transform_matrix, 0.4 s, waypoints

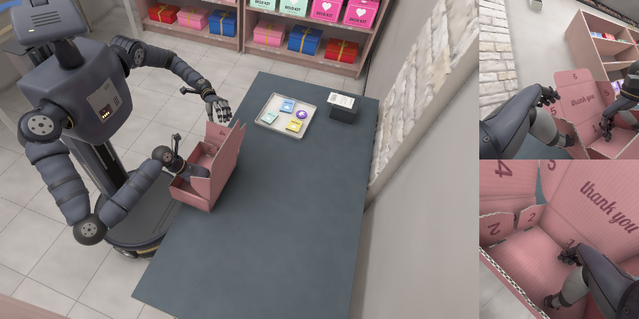R 479 -32 17, 1 11 -99, 98 21 3, 80, tips 14 -2 124, 21 93 126, 4 93 125, -13 95 122, -28 95 107. L 467 160 162, 47 -74 -49, -56 18 -81, 80, tips 14 1 124, 21 -94 125, 4 -94 125, -12 -94 121, -27 -92 108. Base. Camera 834 -561 987, -21 57 -80, 93 36 1
right matrix: -0.217 0.976 0.005 0.479 0.971 0.215 0.107 -0.032 0.104 0.028 -0.994 0.017; gripper: 0.080; thumb: 0.014 -0.002 0.124; index: 0.021 0.093 0.126; middle: 0.004 0.093 0.125; ring: -0.013 0.095 0.122; little: -0.028 0.095 0.107
left matrix: -0.682 -0.560 0.470 0.467 -0.654 0.179 -0.735 0.160 0.328 -0.809 -0.488 0.162; gripper: 0.080; thumb: 0.014 0.001 0.124; index: 0.021 -0.094 0.125; middle: 0.004 -0.094 0.125; ring: -0.012 -0.094 0.121; little: -0.027 -0.092 0.108
base: 0.000 0.000 0.000

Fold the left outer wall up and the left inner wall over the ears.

right matrix: -0.215 0.977 -0.002 0.477 0.971 0.214 0.109 -0.034 0.107 0.021 -0.994 0.005; gripper: 0.077; thumb: 0.015 0.000 0.124; middle: 0.004 0.094 0.126
left matrix: -0.570 -0.695 0.439 0.480 -0.683 0.103 -0.723 0.118 0.457 -0.712 -0.533 0.168; gripper: 0.079; thumb: 0.014 -0.001 0.125; little: -0.028 -0.096 0.107
base: -0.001 0.000 -0.001
